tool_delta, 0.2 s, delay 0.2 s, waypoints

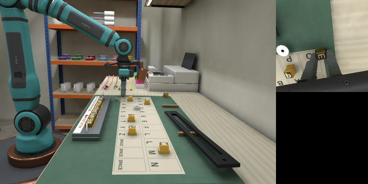R -68 229 996, 0 100 0, -13 0 99, 22. Camera 263, 1 22 98, 100 -3 0

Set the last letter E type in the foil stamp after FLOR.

R500500492500500500478
